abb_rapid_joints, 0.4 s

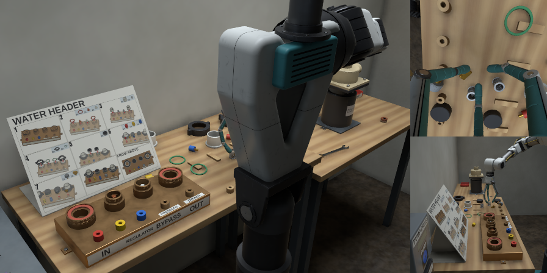R joints 57 71 -87 120 66 -72 74, 432 -350 70, 0 1 -100, 94 -35 0, 37, tips 0 -25 200, 22 12 200, -21 12 199. Torso joints 500. Base. Camera -439 560 787, 67 -58 -47, -65 -76 1
MoveAbsJ [57.1,71.0,-86.8,120.5,65.7,-71.6,73.7], vmax, fine, tool0;
g_MoveTo 36.9;
Set_thumb [0.0,-25.0,199.9];
Set_index [21.6,12.4,199.7];
Set_middle [-21.4,12.1,199.5];
Set_torso [499.9];
Set_base [0.0,0.0,0.0];

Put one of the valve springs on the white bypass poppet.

MoveAbsJ [54.8,76.2,-85.4,114.8,68.7,-66.8,71.5], vmax, fine, tool0;
Set_thumb [0.0,-25.1,199.9];
Set_index [21.7,12.4,199.6];
Set_middle [-21.2,12.3,199.8];
Set_base [0.0,-0.1,0.0];
